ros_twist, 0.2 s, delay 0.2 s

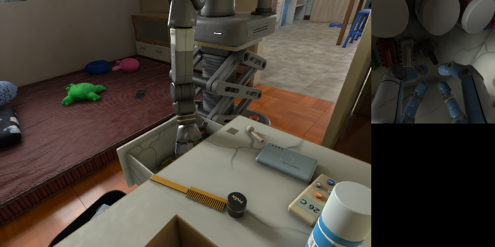R 401 206 86, 27 40 -88, 57 67 48, 24, tips 0 -18 123, 19 0 123, 0 19 123, -19 0 123. Camera 748 563 560, -57 -62 -54, -71 70 -6

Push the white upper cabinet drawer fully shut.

twist: {linear: {x: -0.010, y: -0.144, z: 0.172}, angular: {x: 0.08, y: -0.04, z: -0.01}}
gripper: {position: 0.026}
thumb: {thumb_x: 0.000, thumb_y: 0.000, thumb_z: 0.000}
index: {index_x: 0.000, index_y: 0.000, index_z: 0.000}
middle: {middle_x: 0.000, middle_y: 0.000, middle_z: 0.000}
ring: {ring_x: 0.000, ring_y: 0.000, ring_z: 0.000}
